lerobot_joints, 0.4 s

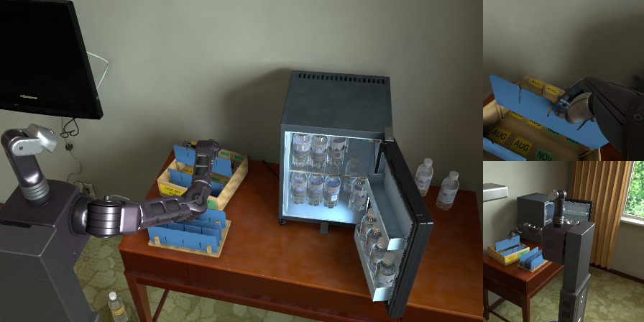R joints 50 35 -34 62 49 -49 30, 681 -270 166, 21 35 -91, 96 -27 12, 0, tips 13 34 104, 20 45 106, 5 45 105, -8 36 47, -18 35 43. Torso joints 695. Base. Camera -734 -732 1425, 73 16 -66, 19 -98 -3
{"j1.pos": 50.4, "j2.pos": 35.4, "j3.pos": -34.2, "j4.pos": 62.0, "j5.pos": 49.0, "j6.pos": -49.0, "j7.pos": 29.8, "grip.pos": 0, "thumb_x.pos": 13.0, "thumb_y.pos": 33.6, "thumb_z.pos": 104.2, "index_x.pos": 20.4, "index_y.pos": 44.8, "index_z.pos": 105.7, "middle_x.pos": 5.3, "middle_y.pos": 44.6, "middle_z.pos": 105.5, "ring_x.pos": -8.0, "ring_y.pos": 35.7, "ring_z.pos": 47.1, "little_x.pos": -18.2, "little_y.pos": 34.7, "little_z.pos": 42.6, "t1.pos": 694.8, "forward.pos": 0.0, "left.pos": 0.0, "turn_left.pos": 0.0}

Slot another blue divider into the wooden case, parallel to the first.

{"j1.pos": 49.8, "j2.pos": 35.0, "j3.pos": -34.2, "j4.pos": 61.1, "j5.pos": 49.0, "j6.pos": -47.8, "j7.pos": 29.2, "grip.pos": 0, "thumb_x.pos": 13.0, "thumb_y.pos": 44.6, "thumb_z.pos": 100.2, "index_x.pos": 18.6, "index_y.pos": 38.7, "index_z.pos": 103.1, "middle_x.pos": 4.8, "middle_y.pos": 38.9, "middle_z.pos": 102.8, "ring_x.pos": -8.2, "ring_y.pos": 34.9, "ring_z.pos": 47.6, "little_x.pos": -17.9, "little_y.pos": 34.8, "little_z.pos": 42.6, "t1.pos": 694.9, "forward.pos": 0.0, "left.pos": 0.0, "turn_left.pos": 0.0}
